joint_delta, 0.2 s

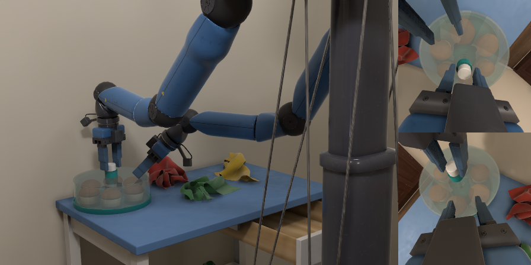R joints -35 22 71 9 -49 -13, 589 178 920, 50 50 -71, 71 -70 0, 50. L joints 4 37 62 0 -99 -166, 644 254 941, 0 0 -100, -30 95 0, 44. Torso joints 757. Base. Camera -984 1012 1401, 81 -55 -20, -56 -83 -3

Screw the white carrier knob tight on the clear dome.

R500501495499500500500 L500501496500503500500
